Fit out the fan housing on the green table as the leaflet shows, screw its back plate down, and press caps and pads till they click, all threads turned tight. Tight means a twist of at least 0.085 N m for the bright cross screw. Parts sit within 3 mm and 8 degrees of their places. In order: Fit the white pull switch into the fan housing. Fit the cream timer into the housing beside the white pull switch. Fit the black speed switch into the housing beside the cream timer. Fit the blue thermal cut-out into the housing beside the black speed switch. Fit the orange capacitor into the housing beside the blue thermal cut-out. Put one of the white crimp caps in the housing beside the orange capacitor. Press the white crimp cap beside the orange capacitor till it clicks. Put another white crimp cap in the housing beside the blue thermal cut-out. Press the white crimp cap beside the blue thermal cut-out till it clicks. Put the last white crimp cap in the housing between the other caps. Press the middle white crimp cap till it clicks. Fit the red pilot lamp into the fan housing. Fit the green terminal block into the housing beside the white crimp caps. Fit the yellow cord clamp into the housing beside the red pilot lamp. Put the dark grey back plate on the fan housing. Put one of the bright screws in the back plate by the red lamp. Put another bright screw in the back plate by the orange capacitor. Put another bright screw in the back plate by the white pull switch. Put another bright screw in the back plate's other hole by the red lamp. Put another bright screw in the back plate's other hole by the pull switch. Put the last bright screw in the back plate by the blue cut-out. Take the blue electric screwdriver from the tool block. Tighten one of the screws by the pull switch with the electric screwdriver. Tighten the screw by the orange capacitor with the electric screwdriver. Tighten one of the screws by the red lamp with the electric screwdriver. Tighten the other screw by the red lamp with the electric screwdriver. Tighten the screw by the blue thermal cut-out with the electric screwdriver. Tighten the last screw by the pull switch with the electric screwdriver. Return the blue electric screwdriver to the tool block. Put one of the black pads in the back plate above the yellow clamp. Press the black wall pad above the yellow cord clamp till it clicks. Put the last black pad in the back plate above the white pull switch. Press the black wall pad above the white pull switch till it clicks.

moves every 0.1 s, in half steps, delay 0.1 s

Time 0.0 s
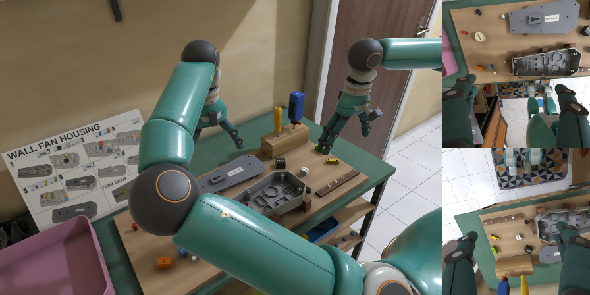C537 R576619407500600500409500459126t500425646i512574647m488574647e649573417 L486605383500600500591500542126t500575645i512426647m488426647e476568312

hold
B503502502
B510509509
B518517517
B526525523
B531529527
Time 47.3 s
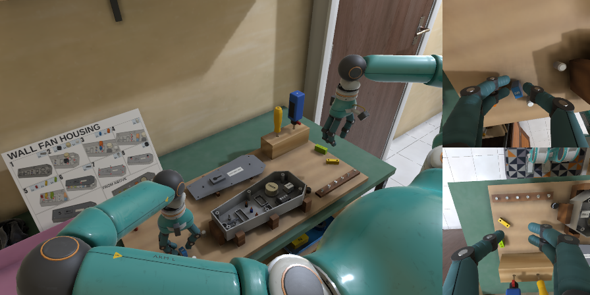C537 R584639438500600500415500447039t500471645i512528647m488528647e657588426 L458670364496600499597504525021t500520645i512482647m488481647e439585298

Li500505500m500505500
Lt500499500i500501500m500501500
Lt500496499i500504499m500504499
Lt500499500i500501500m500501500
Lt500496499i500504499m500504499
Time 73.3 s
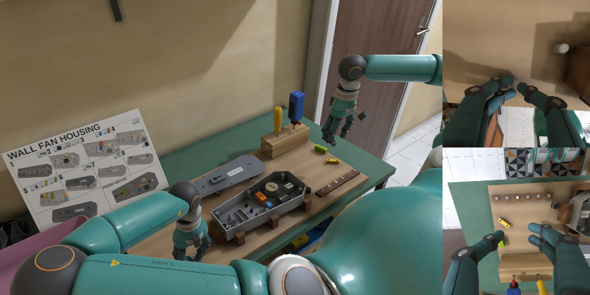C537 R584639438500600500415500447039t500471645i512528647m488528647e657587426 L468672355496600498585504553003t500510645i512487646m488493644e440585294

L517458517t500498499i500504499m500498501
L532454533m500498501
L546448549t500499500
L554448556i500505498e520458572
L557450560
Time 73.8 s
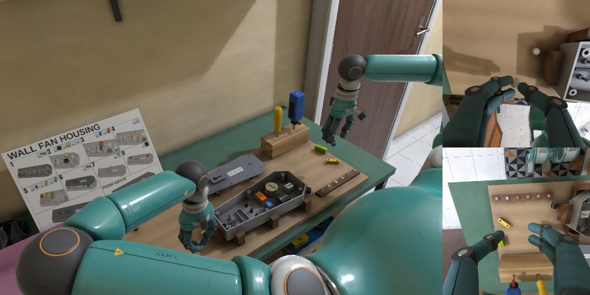C537 R584639438500600500415500447039t500471645i512528647m488528647e657587426 L475660362496600499585504553004t500511645i512487647m488491645e441580301

L559452560500498500500
L562468564i500503499
L563486566500500500500e540476588
L564506569t500498499m500499500
L564520569501500503500m500499501
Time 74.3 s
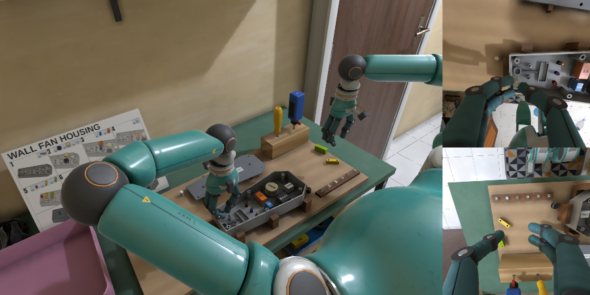C537 R584639438500600500415500447039t500471645i512528647m488528647e657587426 L491650379496600498585504553005t500512646i512488646m488491645e450571323

L561526566i500502500
L554526556i500503499
L537526539e532510551
L519524522t500499500i500503499e519506529
L507514509i500502499m500499500
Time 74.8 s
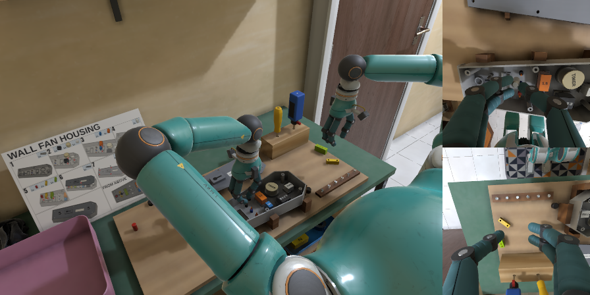C537 R584639439500600500415500447039t500471645i512528647m488528647e657588426 L506656395495600498585506553006t500511645i512487647m488490646e461572345

L502504501
hold
hold
hold
L500502500496500499500
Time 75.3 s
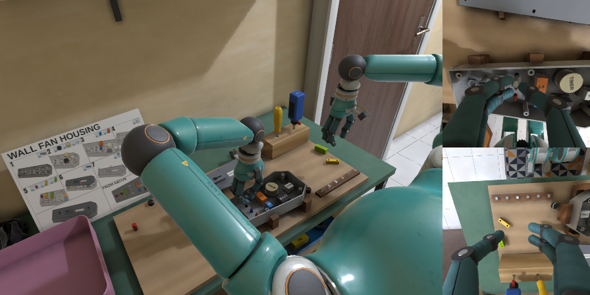C537 R584639438500600500415500447039t500471645i512528647m488528647e657587426 L507658396495600499584505553007t500512646i512487646m488489646e462573346

L499506502494500498500
L499506502
L500506500
L500508500
L500510500
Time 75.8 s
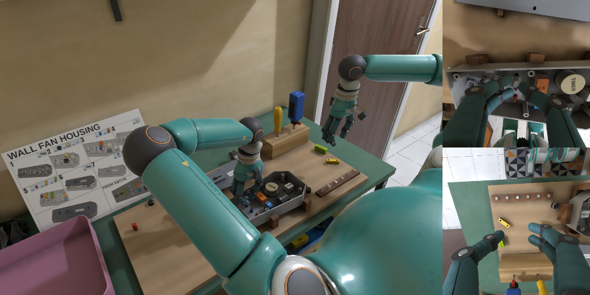C537 R584639438500600500415500447039t500471645i512528647m488528647e657587426 L507659396496600496585506553007t500512646i512487646m488489646e462574347

L500512500
L500510500
L500506500
hold
hold
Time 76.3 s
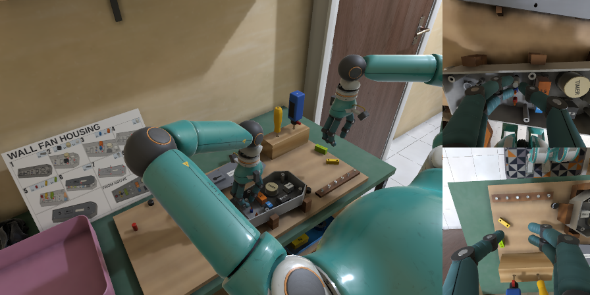C537 R584639438500600500415500447039t500471645i512528647m488528647e657587426 L507662397496600496585506553007t500512646i512487646m488489646e462575348

hold
Lt500499500i500501500
Lt500501500i500501500
Lt500502500i500498500m500498500
Lt500503500i500497500m500497500
Lt500504500i500496500m500496500
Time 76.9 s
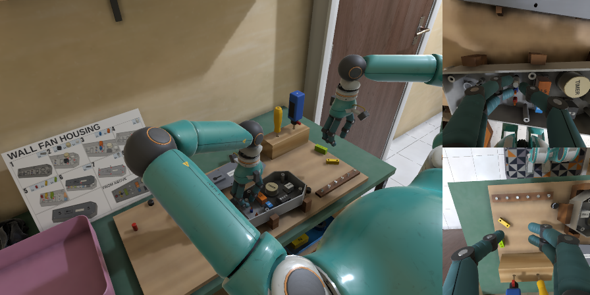C537 R584639438500600500415500447039t500471645i512528647m488528647e657587426 L507662396496600496585506553009t500513646i512486647m488488646e462575348

Lt500504500
Li500499500
hold
Lm500499500
hold
L500492500
L500480500
